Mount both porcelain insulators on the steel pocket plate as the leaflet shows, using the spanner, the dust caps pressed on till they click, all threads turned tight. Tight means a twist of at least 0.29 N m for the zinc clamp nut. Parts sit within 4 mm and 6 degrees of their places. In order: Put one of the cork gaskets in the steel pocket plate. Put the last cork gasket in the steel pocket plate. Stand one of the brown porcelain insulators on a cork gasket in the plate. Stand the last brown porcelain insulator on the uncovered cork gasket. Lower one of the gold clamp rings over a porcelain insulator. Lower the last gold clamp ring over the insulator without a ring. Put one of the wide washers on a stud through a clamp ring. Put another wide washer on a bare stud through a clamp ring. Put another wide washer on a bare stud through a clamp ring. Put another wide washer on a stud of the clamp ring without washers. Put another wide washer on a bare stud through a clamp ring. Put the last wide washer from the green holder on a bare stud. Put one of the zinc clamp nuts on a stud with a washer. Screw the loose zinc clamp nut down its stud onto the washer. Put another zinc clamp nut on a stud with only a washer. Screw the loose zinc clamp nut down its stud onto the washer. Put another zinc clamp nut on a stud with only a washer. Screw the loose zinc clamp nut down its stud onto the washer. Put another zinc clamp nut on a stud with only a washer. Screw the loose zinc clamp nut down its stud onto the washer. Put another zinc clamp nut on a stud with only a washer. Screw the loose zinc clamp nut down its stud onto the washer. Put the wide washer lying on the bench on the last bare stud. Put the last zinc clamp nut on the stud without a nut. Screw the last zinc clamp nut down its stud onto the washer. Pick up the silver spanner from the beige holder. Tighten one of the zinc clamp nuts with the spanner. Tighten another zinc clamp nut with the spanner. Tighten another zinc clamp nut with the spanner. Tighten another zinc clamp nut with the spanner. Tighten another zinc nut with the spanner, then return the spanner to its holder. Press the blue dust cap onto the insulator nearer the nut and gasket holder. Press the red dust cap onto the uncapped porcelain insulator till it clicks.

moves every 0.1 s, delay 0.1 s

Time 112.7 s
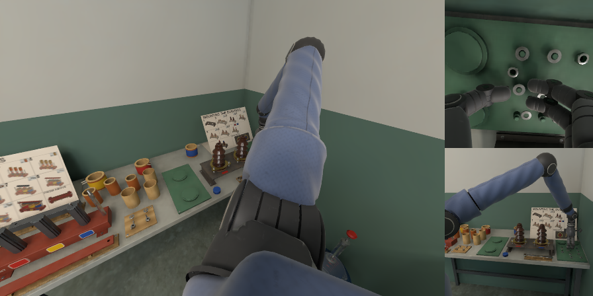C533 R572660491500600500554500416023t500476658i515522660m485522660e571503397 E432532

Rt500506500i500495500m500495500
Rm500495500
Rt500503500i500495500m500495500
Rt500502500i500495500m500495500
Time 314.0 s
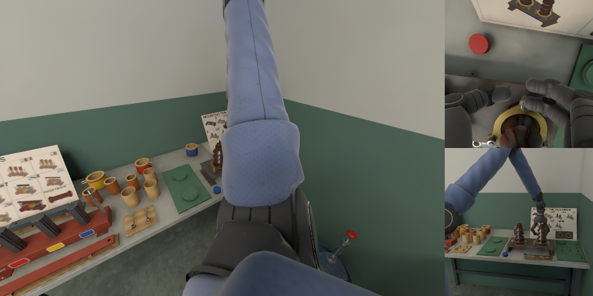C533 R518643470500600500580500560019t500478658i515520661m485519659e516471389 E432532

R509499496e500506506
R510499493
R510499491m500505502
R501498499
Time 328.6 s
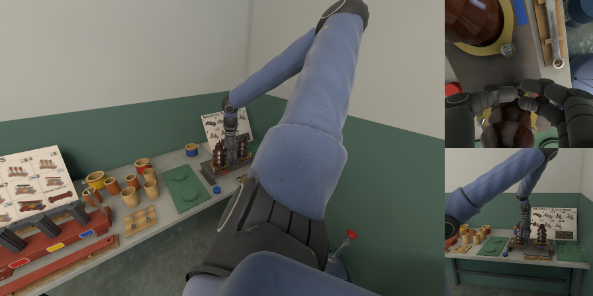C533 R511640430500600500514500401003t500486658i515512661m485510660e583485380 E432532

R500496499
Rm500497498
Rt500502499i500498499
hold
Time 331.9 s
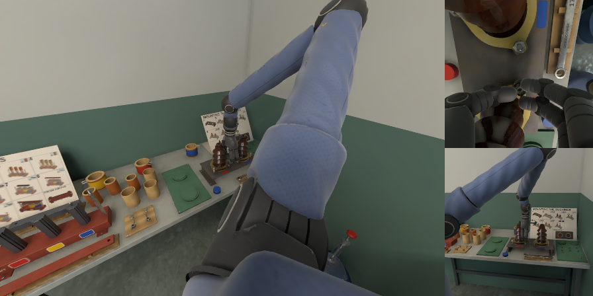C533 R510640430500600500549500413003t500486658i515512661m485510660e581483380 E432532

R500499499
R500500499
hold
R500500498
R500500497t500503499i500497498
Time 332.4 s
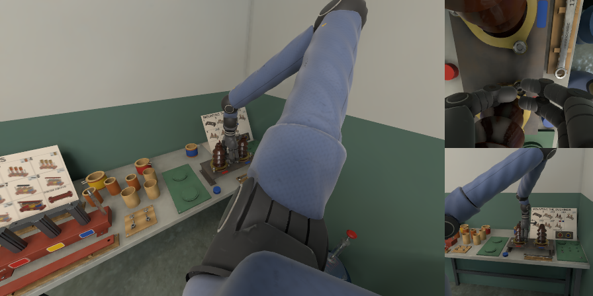C533 R510640430500600500549500413003t500486658i515512661m485510660e581483380 E432532

R501500497
R502500498
hold
R502500499
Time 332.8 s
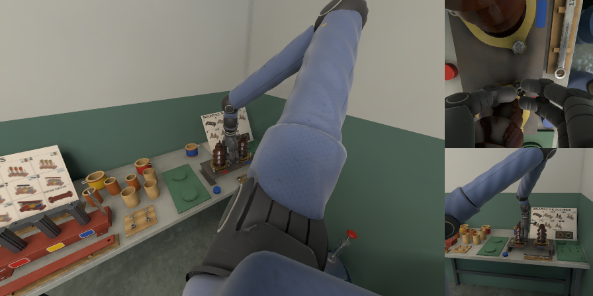C533 R511640430500600500549500413003t500486658i515512661m485510660e581483380 E432532

R501500500
hold
R500500500
R499500500
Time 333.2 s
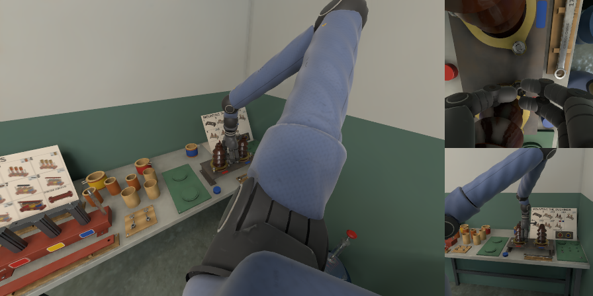C533 R511640430500600500549500413003t500486658i515512661m485510660e581483380 E432532

hold
R500499499
R500499498
hold
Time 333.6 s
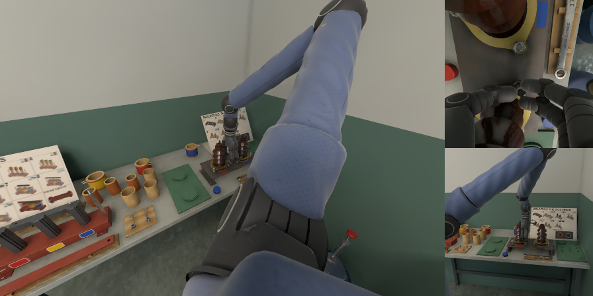C533 R511640430500600500549500413003t500486658i515512661m485510660e581483380 E432532

hold
R501499498500502499500
R501500498500508499500
R500500499500514500500t500502499m500497499
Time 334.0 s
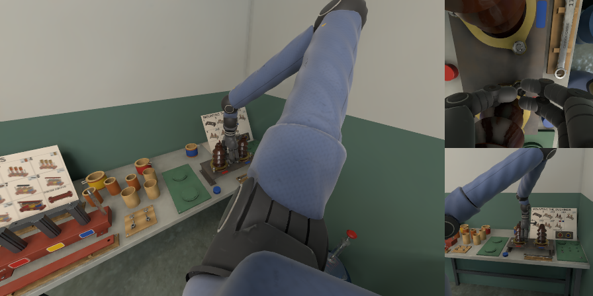C533 R511640430501600500544500410003t500486658i515512661m485510660e581483380 E432532

R501500499500517500500i500496498
R501500499500518500500
R501500499500518500500t500503499
R501500499500515500500
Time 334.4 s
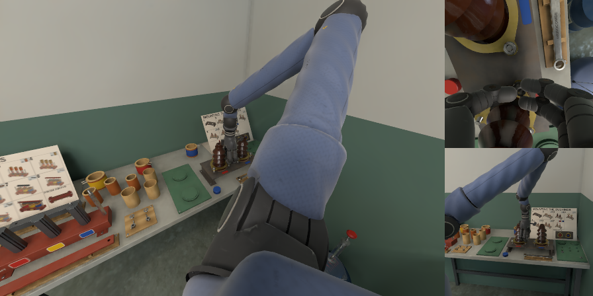C533 R511640430500600500519500402003t500486658i515512661m485510660e583486381 E432532

R501500499500509500500
hold
hold
R501497499
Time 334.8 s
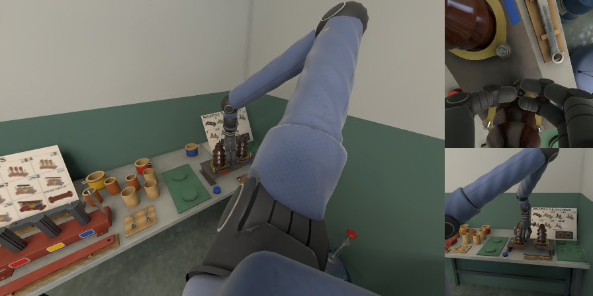C533 R511640431500600500512500401003t500486658i515512661m485510660e583486381 E432532

R501495498
Rt500502499m500498499
Ri500497498
R501498499
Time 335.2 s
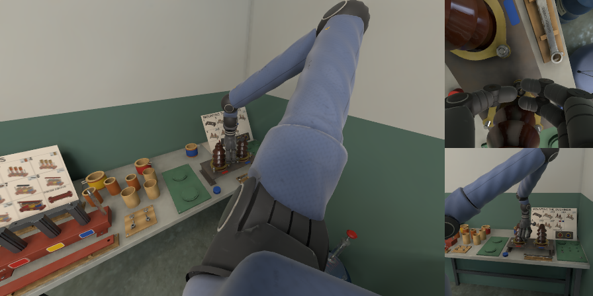C533 R511639430500600500512500401003t500486658i515512661m485510660e583486380 E432532

hold
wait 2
R500496499
R500495499500499500500
R500495498500494500500
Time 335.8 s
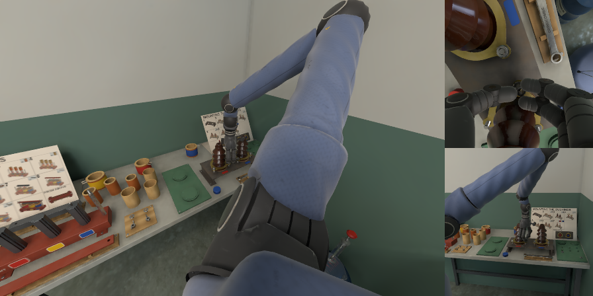C533 R511639430500600500512500401003t500486658i515512661m485510660e583485380 E432532

R500497498500489500500
R500498499501486500500
R500499499501484500500
R500499499500484500500
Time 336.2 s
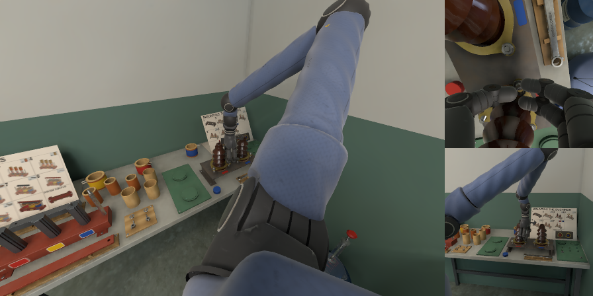C533 R511638430500600501529500404003t500486658i515512661m485510660e582483379 E432532

R500499499500485500500t500503499i500496498
R501499499500489500500m500497499
R501499498500493500500
R500499499500496500500t500502499i500497498m500498499
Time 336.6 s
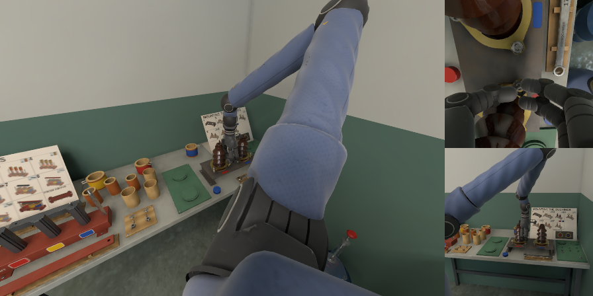C533 R511639430501600500547500412003t500486658i515512661m485510660e581482379 E432532

R500498499
hold
hold
hold
R500501499
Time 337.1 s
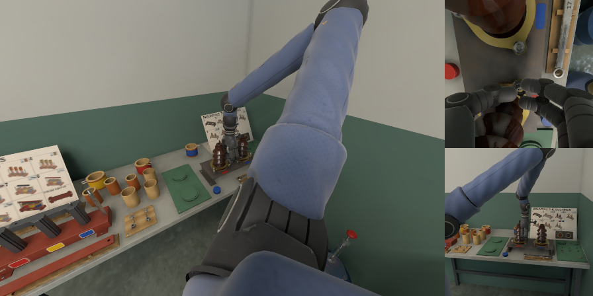C533 R511639430501600500549500413003t500486658i515512661m485510660e580482379 E432532

R500503499
R500504500
R500504500
R500504499
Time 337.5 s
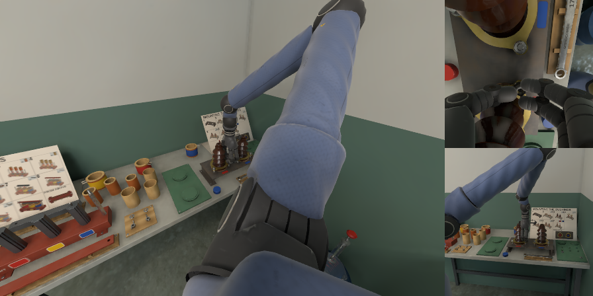C533 R510641431501600500549500413003t500486658i515511660m485510660e580484381 E432532

R501504498
R501498498
hold
Rt500503499
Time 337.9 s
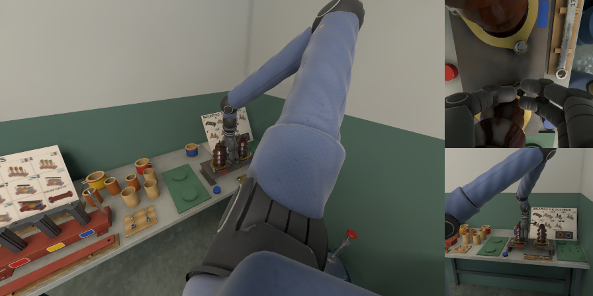C533 R510641431501600500549500413003t500485658i515511660m485510660e580484381 E432532

Ri500498500
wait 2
R501499499500507500500t500504498i500498499m500497498
R501499499500515500500
R501499499500517500500
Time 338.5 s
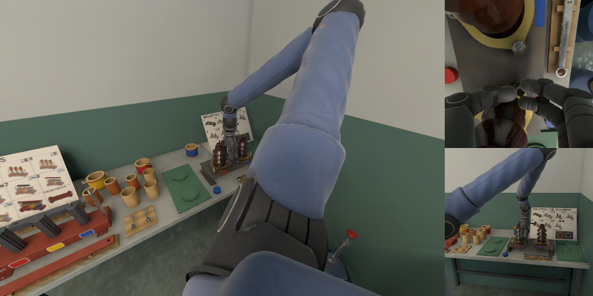C533 R510641431501600500539500408003t500485659i515511661m485510660e581484381 E432532

R501499499501517500500t500503498
R501499498501518500500
R501498498500516500500i500497498
R501497499500510500500t500503499m500498499
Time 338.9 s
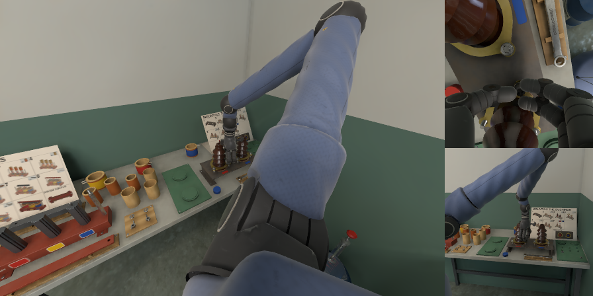C533 R510641431501600500513500401003t500485658i515510660m485510660e583486381 E432532

R501496499
hold
Rt500504498i500498499m500497498
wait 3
Rt500502499i500499500m500498499
R501497498t500499500i500499500m500499500
Rt500498500i500502500m500502500
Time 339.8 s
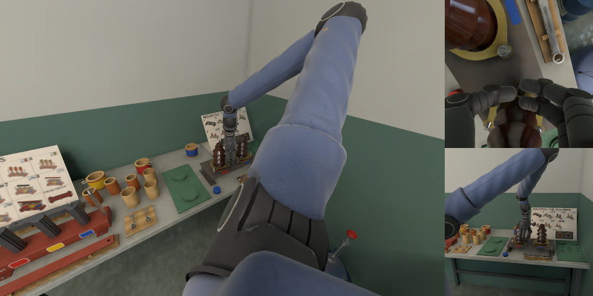C533 R511640431501600501512501401003t500485659i515510660m485511661e583486381 E432532

Rt500497500i500504500m500503500
Rt500496500i500505500m500505500
Rt500493500i500509500m500509500
Rt500495499
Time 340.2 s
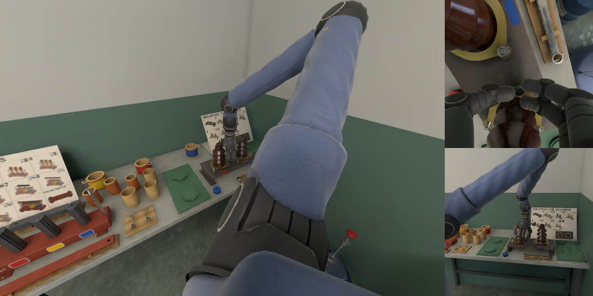C533 R511640431501600501511501401010t500481659i515514660m485515661e583486381 E432532

Rt500498499m500505499
hold
hold
R500499499500499501500
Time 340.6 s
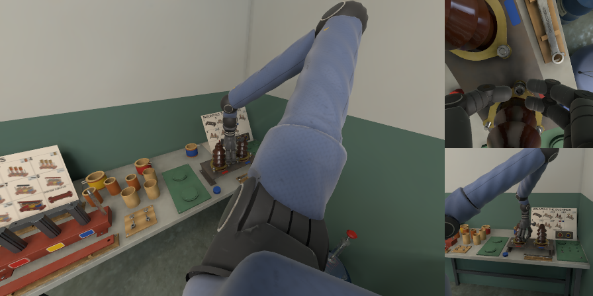C533 R511640431501600501511501401020t500478658i515520660m485521660e583486381 E432532

R500500498500498501500
R501501498499497501500
R501501497499497501500
R500501498500497500500
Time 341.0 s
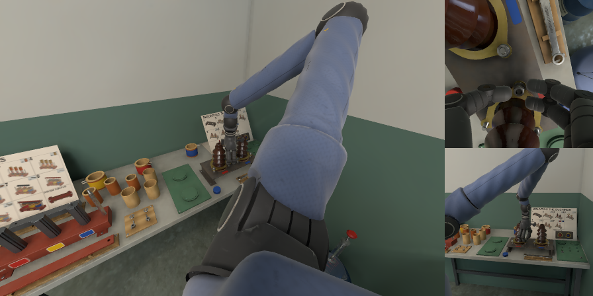C533 R511641430500600499516500401020t500478658i515520660m485521660e583486381 E432532

hold
hold
hold
R496498494500501503500
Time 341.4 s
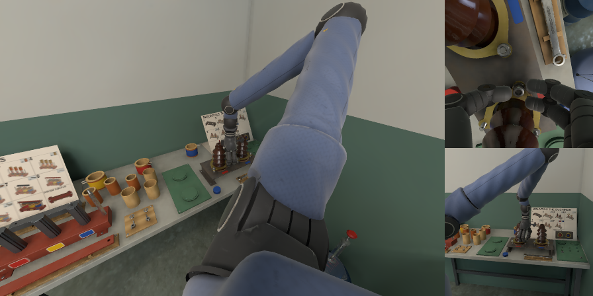C533 R510641430499600500517500401020t500478658i515520660m485521660e583486381 E432532

R493499490500501505500
R500499493500500501500
R509499496500499497500
R514500495500500497500
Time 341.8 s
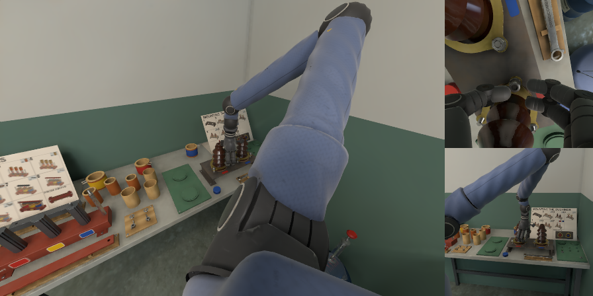C533 R511641428499600500517500401023t500475659i515520660m485521660e585486380 E432532

R517501491t500503500
R513501485t500505500
R508501482t500508498
R509500489t500511496
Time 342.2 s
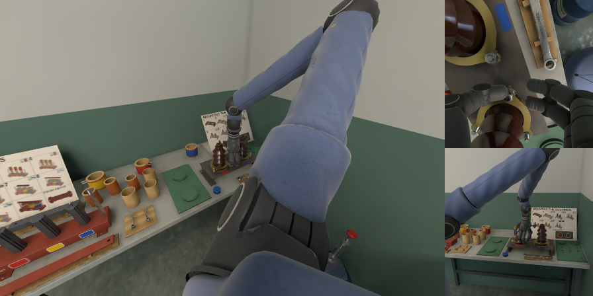C533 R515641424499600500516500401024t500474660i515520660m485521660e586484376 E432532

R511500500t500509497
R511499518t500502499
R507499530t500498501
R502499526t500496501
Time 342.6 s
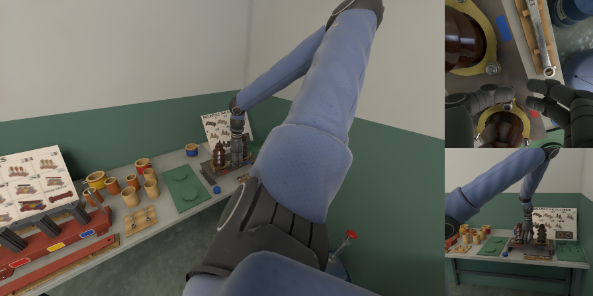C533 R519642431499600499516500401017t500481658i515520660m485521660e586484377 E432532

R496499515
R491498501
R488498490
R485498491
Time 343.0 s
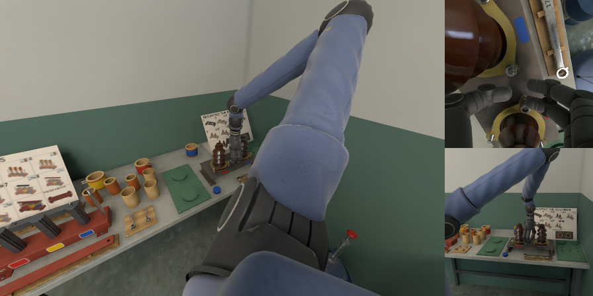C533 R515642433499600499516500401021t500478659i515520660m485522660e584485379 E432532

R481498494m500499500
R483499490500500502500
R486499484500500504500m500497500
R497499487500500501500m500499500
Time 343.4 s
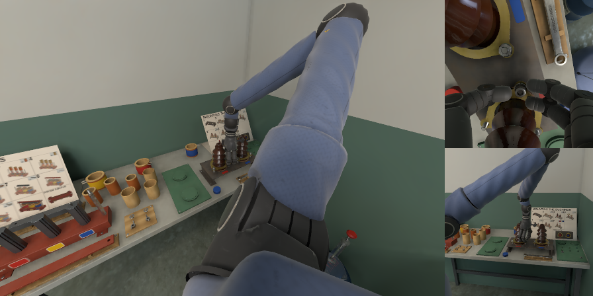C533 R509642429497600500517500401020t500478659i515520660m485521660e585487380 E432532

R508498494500500497500
R513499494500500497500
R516500491t500504499
R513500486
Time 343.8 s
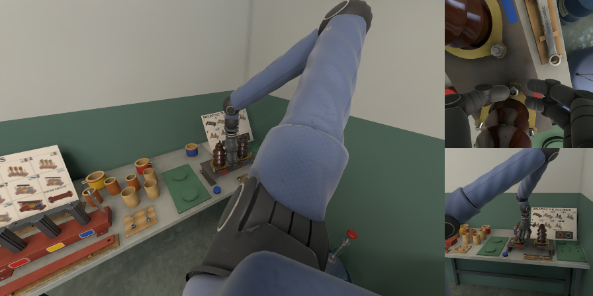C533 R513641427499600500517500401026t500471661i515520660m485520660e586485378 E432532

R508500483t500509497
R509500489t500511496
R511500500t500509497
R511499518t500502499
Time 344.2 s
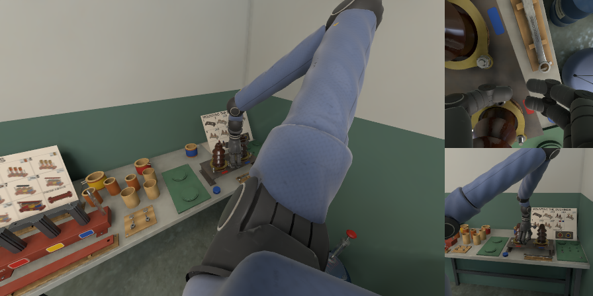C533 R518642425499600500516500401017t500481658i515520660m485520660e587483376 E432532

R507499530t500498501
R501499527t500497501
R496499515t500497501
R491498500
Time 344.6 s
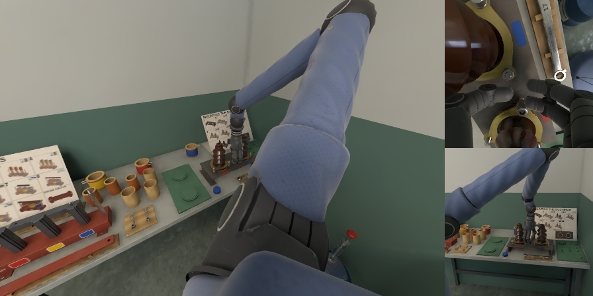C533 R519642435499600499517499401019t500479658i515520660m485520660e585485379 E432532

R488497490
R485498491
R482499494
R483499490500500502500
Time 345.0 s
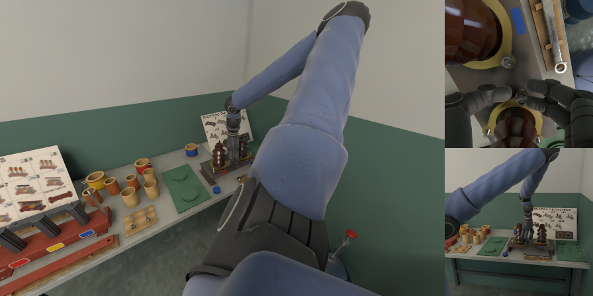C533 R511642432499600500517500401020t500478658i515520660m485522661e583486381 E432532

R485499484499500504500
R497499487500501501500
R508498494501500497500
R514499494
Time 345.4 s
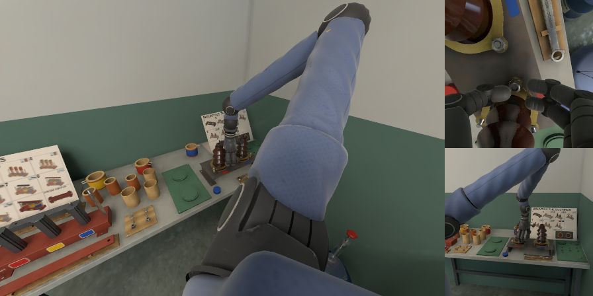C533 R510642428499600500517500401023t500475659i515520660m485521660e584486380 E432532

R516500491t500504499
R513501486
R508501483t500509497
R509500489t500511496
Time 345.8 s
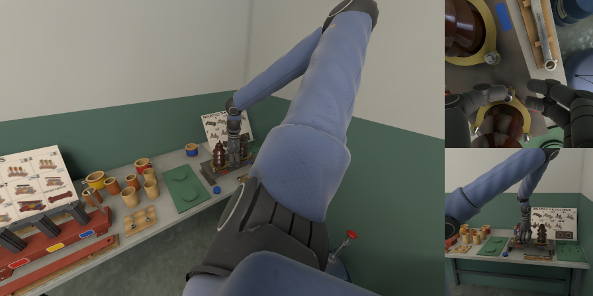C533 R515642424499600500516500401024t500474660i515520660m485521660e586484376 E432532

R511499500t500509497
R511499518t500502500
R507499530t500498501
R501499527t500497501
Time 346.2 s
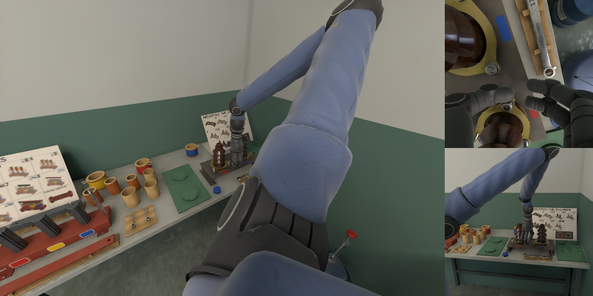C533 R519642431499600500517500401017t500481658i515520660m485521660e586484378 E432532

R496499515t500497501
R491498500
R488497490t500499500
R485498491
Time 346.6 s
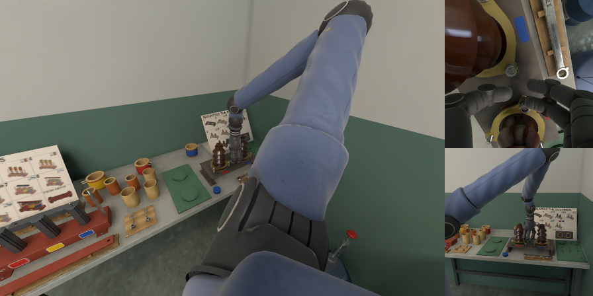C533 R516642433500600499517499401020t500478659i515520660m485521660e584486379 E432532

R483499495
R487499495
R492499492m500498499
R497499493
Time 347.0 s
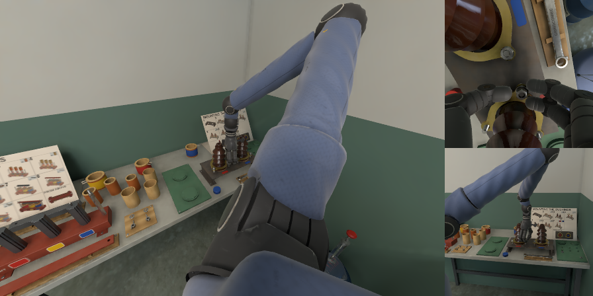C533 R511642431500600500517500401020t500478658i515520660m485521660e583487381 E432532

hold
hold
hold
R496499494500501502500
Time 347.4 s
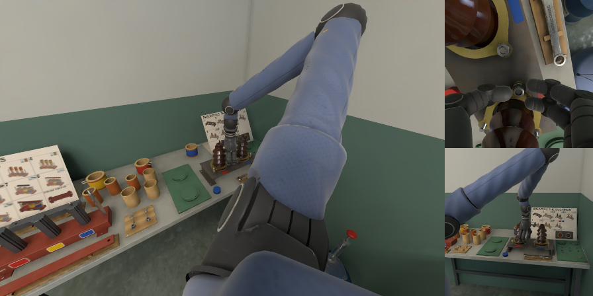C533 R511642430500600500517500401020t500478658i515520660m485520660e583487381 E432532

R493499490499501504500
R500498493500500501500
R509499496501500497500
R514500494500500497500
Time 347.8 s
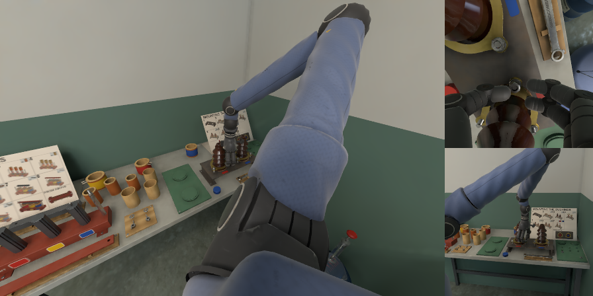C533 R510642428498600500516500401022t500475659i515520660m485520660e584486380 E432532

R516500491t500503499
R513501486t500506499
R508500483t500509498
R508499489t500510497
